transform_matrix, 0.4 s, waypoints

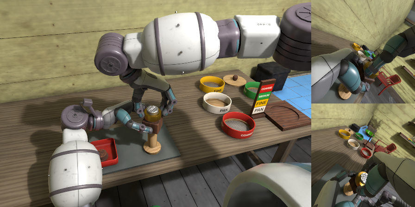R 622 316 188, 0 0 -100, 33 -95 0, 54, tips 22 20 153, 30 94 155, 6 94 154. L 623 321 137, -32 -91 -26, -95 33 1, 52, tips 21 -21 153, 30 -92 155, 5 -93 154. Base. Camera 50 324 622, 82 -3 -58, -2 -100 1
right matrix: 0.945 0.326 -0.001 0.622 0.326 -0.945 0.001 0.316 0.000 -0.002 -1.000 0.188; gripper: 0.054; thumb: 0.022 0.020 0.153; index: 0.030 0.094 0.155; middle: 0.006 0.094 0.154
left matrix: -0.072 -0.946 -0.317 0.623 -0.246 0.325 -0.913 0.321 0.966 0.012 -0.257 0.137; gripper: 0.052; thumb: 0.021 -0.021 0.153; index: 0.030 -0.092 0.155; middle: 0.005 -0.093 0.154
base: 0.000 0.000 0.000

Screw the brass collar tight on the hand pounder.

right matrix: 0.944 0.329 -0.001 0.622 0.329 -0.944 -0.002 0.315 -0.001 0.001 -1.000 0.188; gripper: 0.065; thumb: 0.022 0.014 0.153; index: 0.030 0.100 0.155; middle: 0.006 0.099 0.154
left matrix: -0.073 -0.946 -0.316 0.623 -0.247 0.324 -0.913 0.320 0.966 0.011 -0.257 0.138; gripper: 0.037; thumb: 0.023 -0.053 0.146; index: 0.029 -0.071 0.150; middle: 0.006 -0.082 0.151
